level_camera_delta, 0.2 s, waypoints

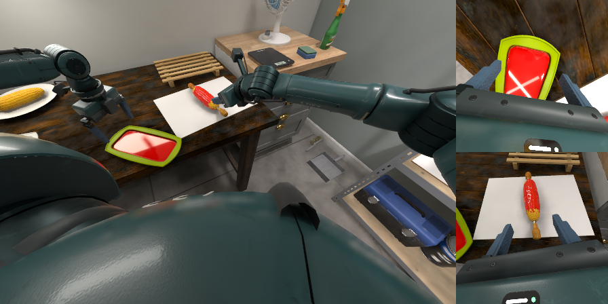R -13 306 477, -46 57 69, 75 -16 64, 75. L -378 368 381, -4 100 2, 30 -1 95, 110. Camera 442, 0 80 60, 100 0 0

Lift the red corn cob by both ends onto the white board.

R500500500500500500500 L500500500500500500500
